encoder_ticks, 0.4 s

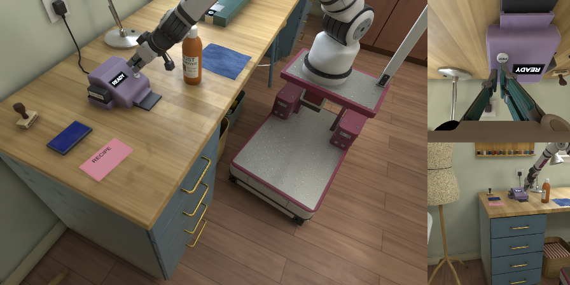R joints 24 44 -24 99 117 -13 -78, 713 -513 306, 12 -67 -73, 98 18 0, 5. Torso joints 410. Camera 1197 125 856, -53 -33 -78, -59 81 5
2316,2549,1778,3178,3385,1898,1160,5,410

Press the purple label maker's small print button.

2295,2567,1753,3184,3371,1918,1193,7,410
